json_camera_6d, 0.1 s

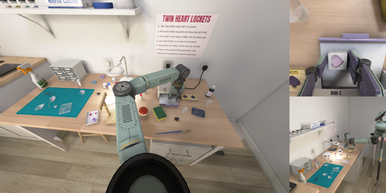R 221 24 748, 0 70 71, -100 -6 6, 48. Base. Head 4 45. Camera 576, 0 -71 -71
{"arm": {"position": [0.221, 0.024, 0.748], "rotation": [-0.085, 0.707, -0.702, -0.996, -0.058, 0.062], "gripper": 0.048}, "base": [0.000, 0.000, 0.000], "head": [0.072, 0.786]}

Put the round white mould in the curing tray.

{"arm": {"position": [0.221, 0.024, 0.748], "rotation": [-0.085, 0.707, -0.702, -0.996, -0.058, 0.062], "gripper": 0.048}, "base": [0.000, 0.000, 0.000], "head": [0.071, 0.786]}
